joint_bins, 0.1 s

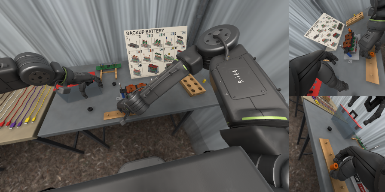R joints 103 17 -123 125 39 -54 95, 395 40 29, 0 0 -100, 79 61 0, 25, tips 13 21 104, 20 58 105, 5 58 105, -8 34 55, -18 33 50. L joints 123 60 -123 123 90 -43 18, 464 160 157, 0 0 -100, -71 71 0, 68, tips 12 1 104, 20 -80 106, 5 -80 105, -9 -34 55, -18 -33 50. Torso joints 626. Base. Camera 127 -13 508, 59 -12 -80, -19 -98 0

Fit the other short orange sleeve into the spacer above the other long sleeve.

128 128 128 128 128 128 128 60 128 129 128 128 126 128 128 126 128 128 128 128 128 128 128 128 128 128 128 128 128 128 216 128 128 128 128 128 128 128 128 128 128 128 128 128 128 128 128 128 128 128
